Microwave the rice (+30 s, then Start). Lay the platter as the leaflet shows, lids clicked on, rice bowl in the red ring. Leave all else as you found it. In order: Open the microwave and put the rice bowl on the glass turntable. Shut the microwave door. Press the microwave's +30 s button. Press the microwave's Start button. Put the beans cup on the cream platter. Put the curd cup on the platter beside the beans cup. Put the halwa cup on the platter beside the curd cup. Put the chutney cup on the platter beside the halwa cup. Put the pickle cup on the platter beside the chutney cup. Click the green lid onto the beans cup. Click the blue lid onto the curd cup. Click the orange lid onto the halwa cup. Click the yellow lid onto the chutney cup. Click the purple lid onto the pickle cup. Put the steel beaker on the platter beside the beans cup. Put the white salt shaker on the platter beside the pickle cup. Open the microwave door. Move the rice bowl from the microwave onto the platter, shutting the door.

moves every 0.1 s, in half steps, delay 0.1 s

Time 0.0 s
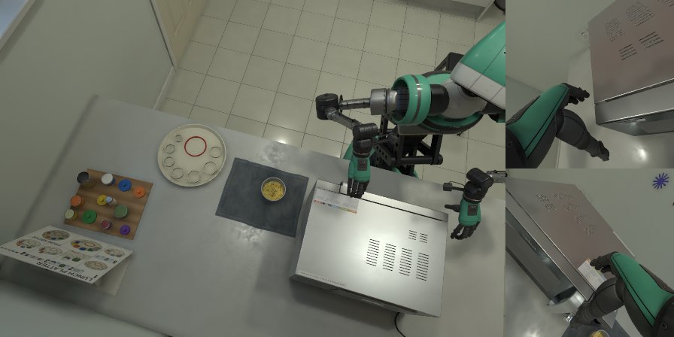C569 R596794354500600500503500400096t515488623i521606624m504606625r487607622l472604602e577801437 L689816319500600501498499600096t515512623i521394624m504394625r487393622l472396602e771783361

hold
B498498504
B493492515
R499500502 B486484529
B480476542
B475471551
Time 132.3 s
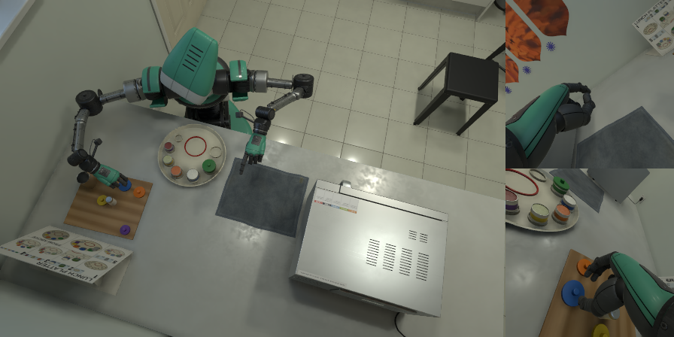C569 R346860377500600500592500462034t515523624i524572625m506572625r490540566l478539560e307833462 L494823381487589456526545585000t533422595i529390621m505460564r490462559l478462554e558826481

R498548499t500504500i500496500m500496500
R500546500i500496500m500496500
R500538500t499500500i499500500m501500500
R499526502499500502500t500505499i499498500m500498500r500500499l501500499
R499516502t500501500i500498500r499500500l501500500
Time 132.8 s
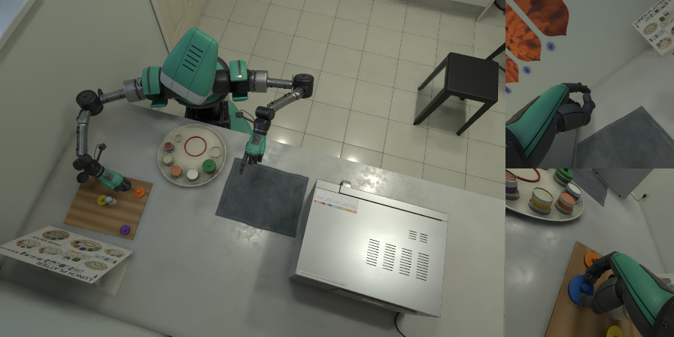C569 R346871376500600500592500462026t515526624i524568625m506568625r490540566l478539560e307835464 L494823381487589456526545585000t533422595i529390621m505460564r490462559l478462554e558826481

R500506500t500504499r500500499
R500502500t501510498i500495499m500495499r500500497l500500498
Rt501517495i499491498m500492497
Rr500500497l501500497
Rr500500497l501501497
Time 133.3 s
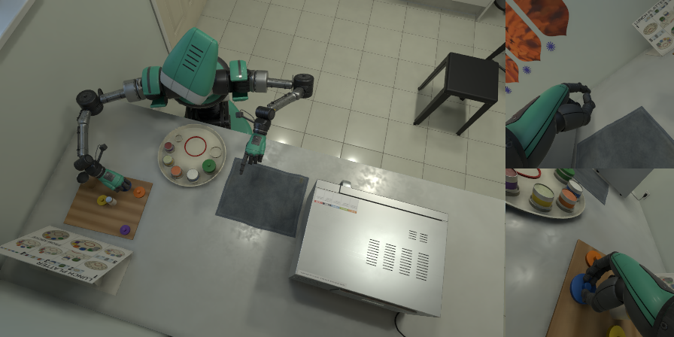C569 R346873376499600500592500462009t515537622i523561624m506561623r490540563l479539558e307835464 L494823381487589456526545585000t533422595i529390621m505460564r490462559l478462554e558826481

Rm500496499r500500497
R502496501t501510497i499494499m500495499r500500497l500500498
R502472501r500500497l500500498
R510444502t502511496i499494498m500494498l500500498
R535430503t502512497i499493498m500493498r500501497l500501498
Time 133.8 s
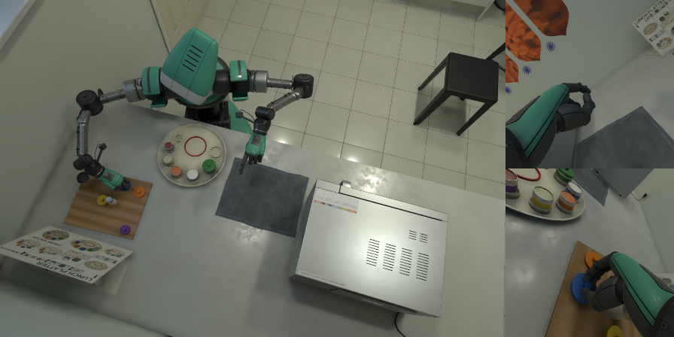C569 R346869376499600500592500462008t515538622i523561625m506561624r490540559l479540554e307835464 L494823381487589457526545585000t533422595i529390621m505460564r490462559l478462554e558826481

R565438509501502498500l500501498
R590460512t501512496
R604484513500504500500t501513495i499492497m499492497r499501499l500501499
R609498513500504500500
R610498515501504498500e511492472
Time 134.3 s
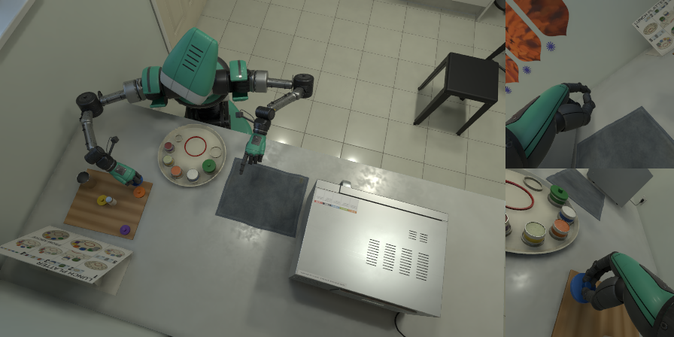C569 R366859379499600500591501460007t516538623i523560625m506560624r490541557l478541552e308833460 L494823381487589456526545585000t533422595i529390621m505460564r490462559l478462554e558826481

R608498515501504498500i499492498r500502499e515488467
R608498515500504500500
R610500515500504500500
R610500515501504498500
R610498515499504497500
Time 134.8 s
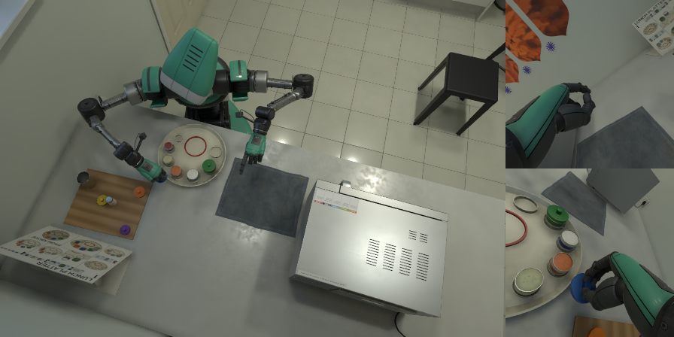C569 R394859384499600500590501456007t516538623i524559625m506560624r490543556l478542551e313831450 L494823381487589456526545585000t533422595i529390621m505460564r490462559l478462554e558826481

R608498515e538482448
R608498515498504499500
R604498515500504500500
R585500512
R562498507499502497500
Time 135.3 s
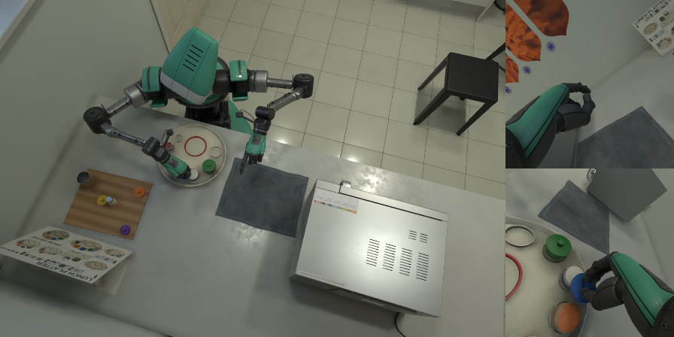C569 R421859388499600501588501453007t516538623i524559625m506560624r490543556l478542551e324827436 L494823381487589456526545585000t533422595i529390621m505460564r490462559l478462554e558826481

R533498504
hold
R499500502500500500500
hold
hold
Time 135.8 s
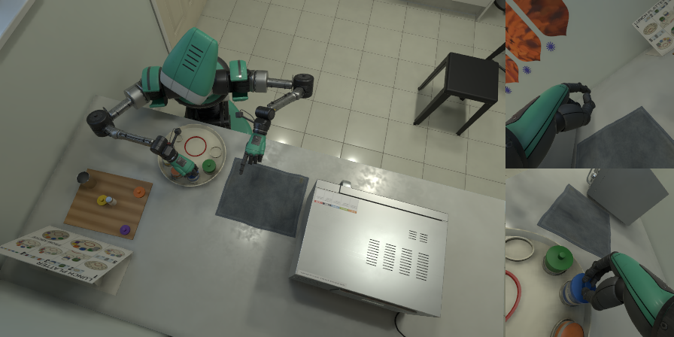C569 R427859389499600500588501453007t516538623i524559625m506560624r490543556l478542551e329826432 L494823381487589456526545585000t533422595i529390621m505460564r490462559l478462554e558826481

R498508499
R497516501499500497500
R497520501
R497520503e493502506
R497518501
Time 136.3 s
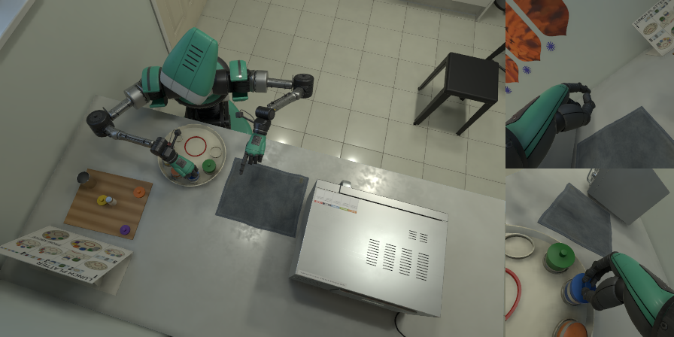C569 R427862389501600500588499453007t516538623i524559625m506560624r490543556l478542551e328828432 L494823381487589456526545585000t533422595i529390621m505460564r490462559l478462554e558826481

R497518501
R500518500
R500518500t500513495
R500520500
R500524500
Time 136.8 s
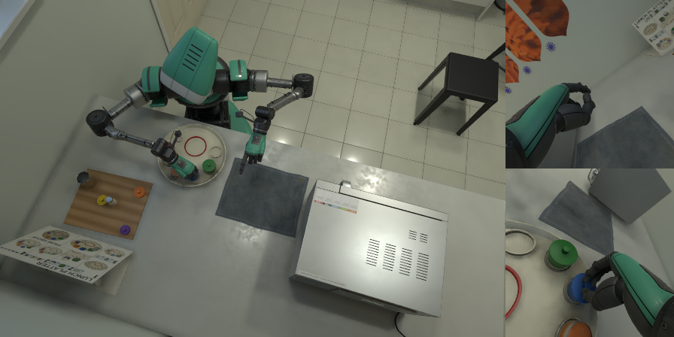C569 R427865389501600499588498453007t516537623i524559625m506559624r490543556l478542551e327828433 L494823381487589456526546585000t533422595i529390621m505460564r490462559l478462554e558826481

R498524499
R498522499
R498514499
R498506499
R498504499
hold
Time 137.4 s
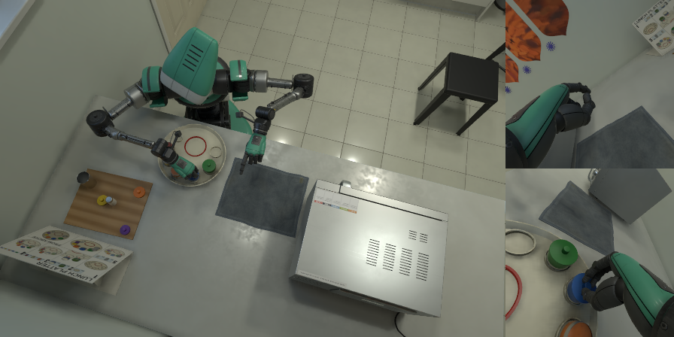C569 R427865389501600500588499453007t516537623i524559625m506559624r490543556l478542551e327829433 L494823381487589457526545585000t533422595i529390621m505460564r490462559l478462554e558826481

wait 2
R500504500t501511497i499495498m500495498
R500502500t500504499i500498499m500498499
Rt500499500i500501500m500501500
Rt500499500i500501500m500501500
Rt500498500i500502500m500502500
R498496499t500498500i500503500m500503500
R494472498t500493500i500507500m500506500r500499501l500499501
R483450495500504500500t499486501i500513501m500512501r500500503l500498504
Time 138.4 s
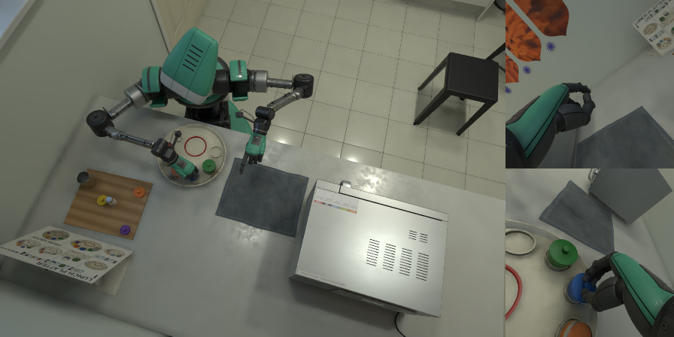C569 R427865389501600500588499453012t516535623i524561625m506562624r490543556l478542551e327829433 L494823381487589456526545585000t533422595i529390621m505460564r490462559l478462554e558826481

R449454487500508500500t499487501r500498506l500499503
R413476474500514500500t499490501r500499503l501498504e459496544
R393494466502516501500m501503500r500498506l501499504
R389498465502518501500r500499505l501499504
R388500467502516501500
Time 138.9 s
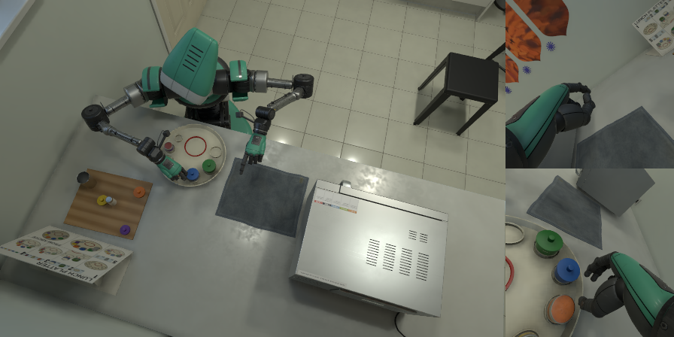C569 R411857384501600500584499445039t515520624i524574626m506573625r490541561l479539556e320827440 L494823381487589457526545585000t533422595i529390621m505460564r490462559l478462554e558827481

R390500467500516500500l500500502
R390500467499518502500r500500501
R390500467501518503500e478502539
R388500467501518503500
R395500467499516502500
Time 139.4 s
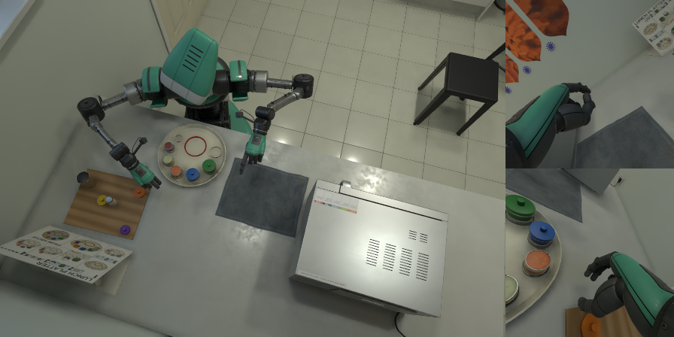C569 R383857375501600501574500433040t514519624i524574626m507574625r490540566l478539560e312831452 L494823381487589456526545585000t533422595i529390621m505460564r490462559l478462554e558826481

R415508475500512500500
R440510483500510500500
R469506490
hold
hold
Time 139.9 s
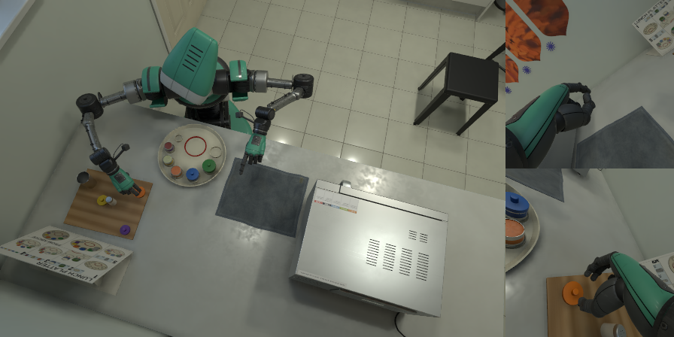C569 R364859368501600501567500426040t514519624i524574626m507574625r490540566l478539560e309832457 L494823381487589457526545585000t533422595i529390621m505460564r490462559l478462554e558826481

hold
R502514501499500502500t501503500i499496500m500497500
R502530501t501505500i499493500m500495500
R502544501
R500548500499500502500t500504500i500494499m500495500
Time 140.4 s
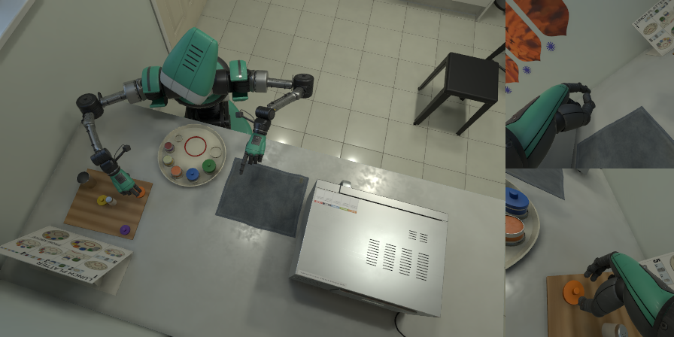C569 R365861368500600500567500426035t515522624i524571626m507572625r490540566l478539560e309833457 L494823381487589456526545585000t533422595i529390621m505460564r490462559l478462554e558826481

R500546500t500504500m500495500
R502538501t500504500
R502524501t500502500i500499500m500499500
R499516502t500508498i500496499m500497498r500500498l501501498
Rt500502499i500501500m500499499r500499500l501500500
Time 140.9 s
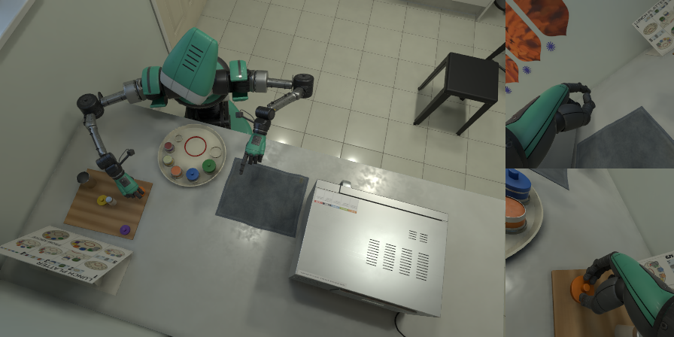C569 R365872368499600500567501426023t515527624i523565625m507566625r490540566l478539560e309835459 L494823381487589456526545585000t533422595i529390621m505460564r490462559l478462554e558826481

Rt500508498i500498499m500496499r500500499l500500499
Rt500500501i500501501m500501501r500500501l500500501
Rt500505499i500497500m500498500r500501499l500500499
Rt500495501i500502501m500502501r500500501l500500501
R500502500m500502501
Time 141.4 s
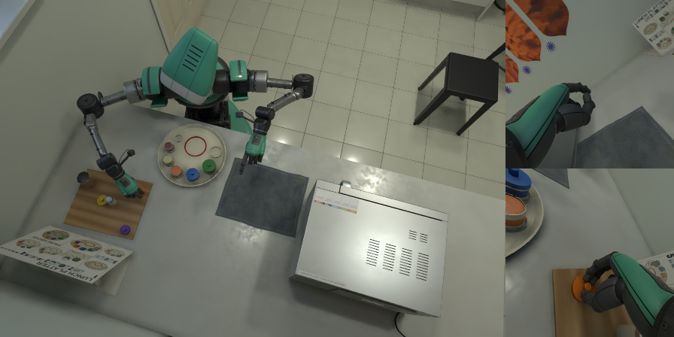C569 R365873368499600500567500426014t515534623i524563625m507563624r490540565l479539559e308835459 L494823381487589456526545585000t533422595i529390621m505460564r490462559l478462554e558826481

R500504500
hold
Rt500498501
Ri501503501
Rt499497501
Rt499500501i500499501m500497500
Rt500503500i500495500m500495500
Rt500504500i500495500m500495500
Rt500505500i500493500m500495500
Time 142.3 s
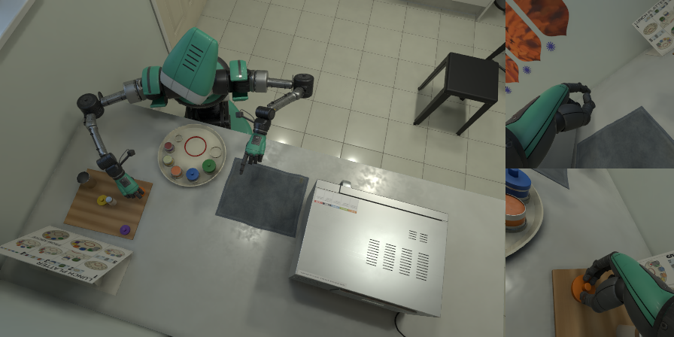C569 R365872368499600500567500426018t515530625i524564626m507563625r490540566l478539560e308835459 L494823381487589456526545585000t533422595i529390621m505460564r490462559l478462554e558826481

Rt500505500m500496500
Rt500501500i500497499m500499500
Rt500507497i499495497m499497498r500500499l501500499
Rt501513495i498493497m499494497r500500497l501500497
R499500502t501516494i498493497m499492496
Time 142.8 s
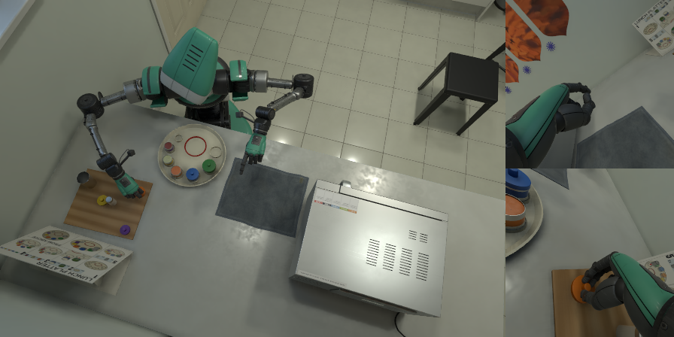C569 R365873368500600500567500426010t515534624i524558625m506559626r490540566l479539560e308835459 L494823381487589456526545585000t533422595i529390621m505460564r490462559l478462554e558826481

R501474503i499493498m500492496r500500497
R507446505500498500500i499492497m500491496r500500497l501500497
R532428517500496500500t501515495
R560434532500492500500r500500497e504480491
R583458546500490500500r500500497l500500498
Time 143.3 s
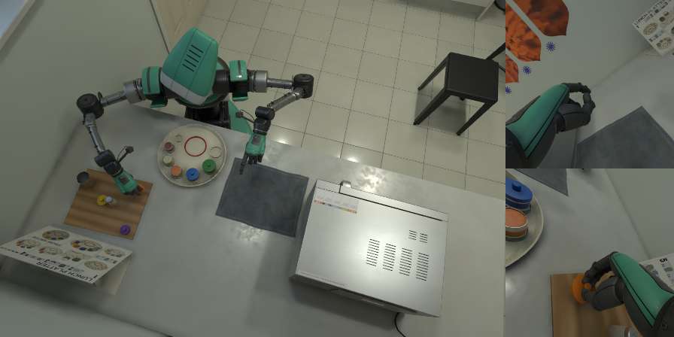C569 R367864370499600500568500427007t515536623i524557625m506558625r490540561l479539555e309834458 L494823381487589456526545585000t533422595i529390621m505460564r490462559l478462554e558826481

R593482552501490498500
R597498553501488498500
R597500553500488500500r500501498l500501498
R598500556500488500500
R595498555501490498500e515486472
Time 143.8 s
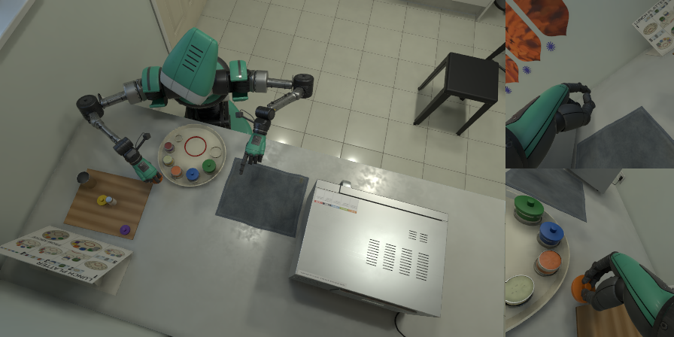C569 R390859383499600500575500433007t515536624i524557625m506558625r491540558l479539553e311831454 L494823381487589457526545585000t533422595i529390621m505460564r490462559l478462554e558826481

R579498546501492498500r499501499l500501499
R556498533501494498500
R529500518
R510500506r500502499l500501500
R502500501500498500500
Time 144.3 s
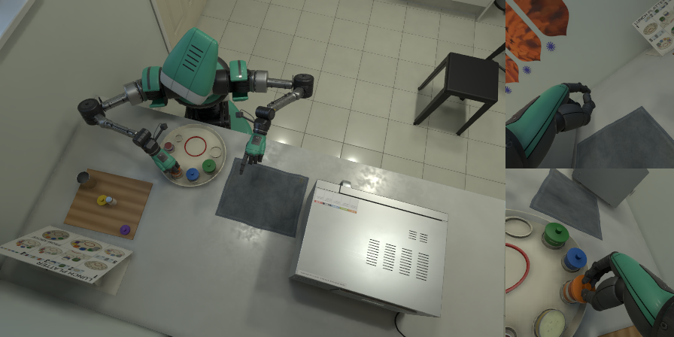C569 R407859393499600500579500438007t515536624i524557625m506558625r490541557l478541551e315829448 L494823381487589456526545585000t533422595i529390621m505460564r490462559l478462554e558826481

hold
hold
R500508500499500502500
R500516500499500504500
R500520500499500504500
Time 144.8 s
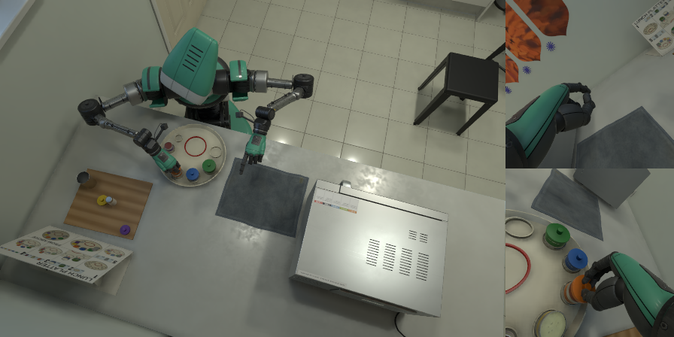C569 R407859393499600499579500439007t515536624i524557625m506558625r490543556l478542551e315829447 L494823381487589456526545585000t533422595i529390621m505460564r490462559l478462554e558826481

R500520500499500504500
R500518500
R501518503499500502500
R499518502
R499518502
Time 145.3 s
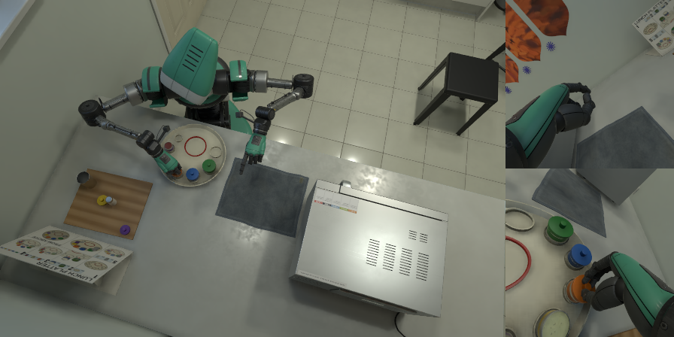C569 R407864393496600499579502439007t515536624i524557625m506558625r490543556l478542551e315830447 L494823381487589456526545585000t533422595i529390621m505460564r490462559l478462554e558826481

R498520499
R498524499
hold
hold
R500514500
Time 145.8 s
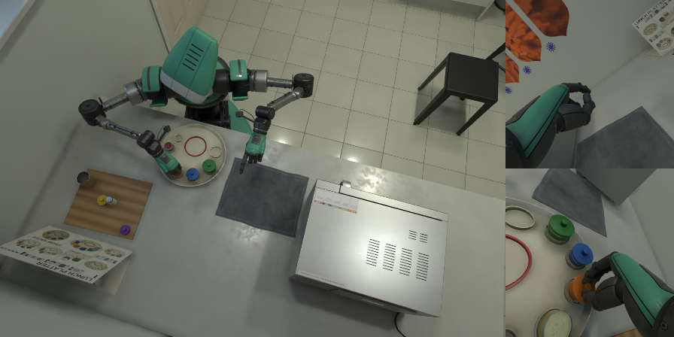C569 R407865393497600497579501439007t515536623i524556624m506558625r490543556l478542551e315830447 L494823381487589456526546585000t533422595i529390621m505460564r490462559l478462554e558826481

R500506500
R500504500
hold
hold
hold
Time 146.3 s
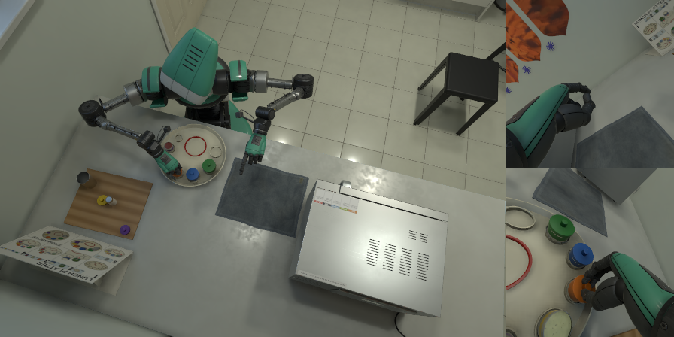C569 R407865393496600498579502439007t515536624i524556624m506558625r490543556l478542551e315830447 L494823381487589456526545585000t533422595i529390621m505460564r490462559l478462554e558826481

R500502500t501512496i499495498m500494497
Rt500504499i500498499m500498499
Rt500499500i500501500m500501500
R500500500t500499500i500501500m500501500
Rt500498500i500502500m500502500
R498494499t500498500i500503500m500503500
R493470497500502500500t500494500i500507500m500507500r500499501l500499501
R481448493500504500500t500488500i500513500m500512500r500499502l500500503
R448454479500510500500t500488501i500513501m500512501r500498506l500499503e486488525
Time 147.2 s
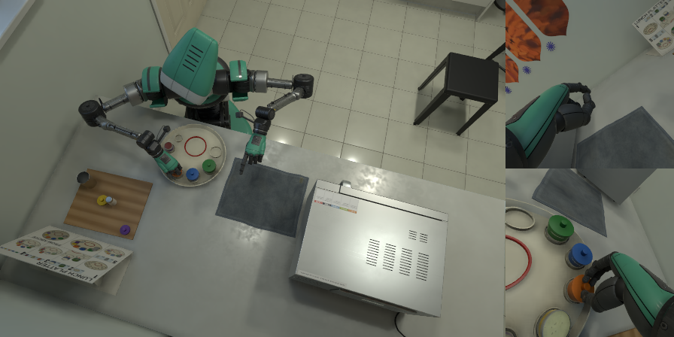C569 R407863393496600499579502439015t515532624i524561624m506563625r490543556l478542551e315830447 L494823381487589457526545585000t533422595i529390621m505460564r490462559l478462554e558826481

R413478466501518498500r500499504l501498506e473500547
R391494459501522498500m500503500r500497504
R388500458500522500500t500498500r500498503
R388502456500522500500i500501500r500499503l500500502
R390500457500522500500l500500502
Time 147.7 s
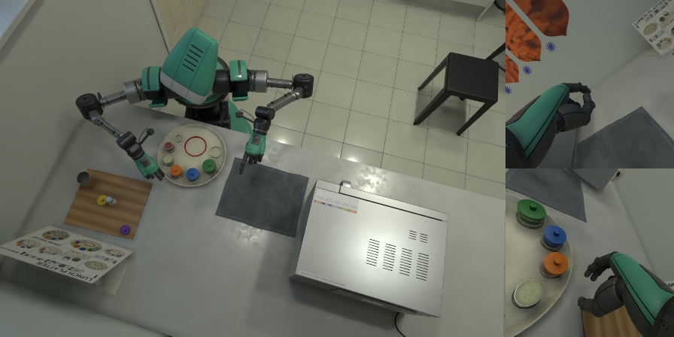C569 R386857384497600499569501428039t515520625i524573625m506574625r490539562l479539558e310830457 L494823381487589456526545585000t533422595i529390621m505460564r490462559l478462554e558826481

R390500457500522500500
R389500459500522500500r500501502
R389500459500522500500
R390500457500522500500
R390500457500522500500
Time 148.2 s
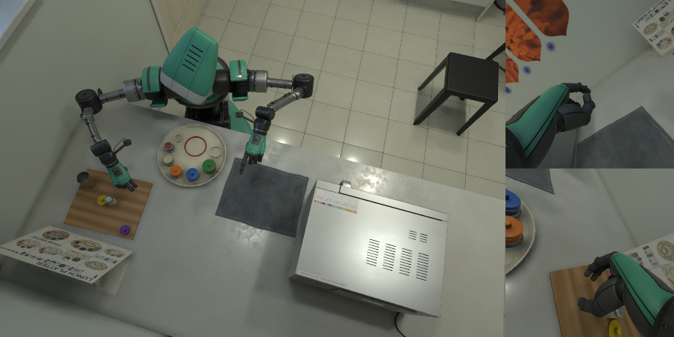C569 R358857373498600500554501416040t515519624i524574625m506574625r490540565l478539560e307833464 L494823381487589456526545585000t533422595i529390621m505460564r490462559l478462554e558826481

R389500459498522499500
R389500459498522499500
R394502458500520500500e503494486
R414504466499516502500e506492485
R440506477499512502500
